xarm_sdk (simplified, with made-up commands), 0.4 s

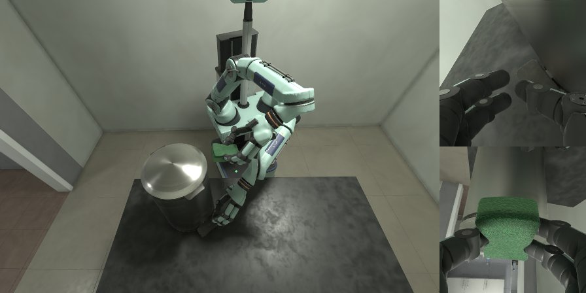R 624 -364 417, -12 -76 -64, 99 -16 0, 42, tips 0 -37 177, 15 28 178, -15 26 178. L 717 -465 105, 33 -81 -49, -87 -6 -49, 4, tips 0 14 176, 15 -13 178, -15 -13 178. Camera 1037 -519 968, -62 18 -76, 34 94 -5
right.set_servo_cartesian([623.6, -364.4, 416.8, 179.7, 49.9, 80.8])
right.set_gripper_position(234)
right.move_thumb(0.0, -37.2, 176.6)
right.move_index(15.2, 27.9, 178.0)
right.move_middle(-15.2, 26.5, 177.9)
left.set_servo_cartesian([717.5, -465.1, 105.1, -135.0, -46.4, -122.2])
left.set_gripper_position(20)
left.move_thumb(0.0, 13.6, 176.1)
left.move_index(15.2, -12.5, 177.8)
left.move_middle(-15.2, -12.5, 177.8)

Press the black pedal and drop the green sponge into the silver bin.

right.set_servo_cartesian([623.8, -364.6, 416.5, 179.8, 49.9, 80.9])
right.set_gripper_position(150)
right.move_thumb(0.0, -32.1, 175.4)
right.move_index(15.2, 23.7, 176.7)
right.move_middle(-15.2, 22.9, 176.7)
left.set_servo_cartesian([720.9, -475.9, 70.4, -134.9, -46.4, -122.2])
left.set_gripper_position(23)
left.move_thumb(0.0, 13.9, 176.2)
left.move_index(15.2, -12.8, 177.9)
left.move_middle(-15.2, -12.9, 177.9)
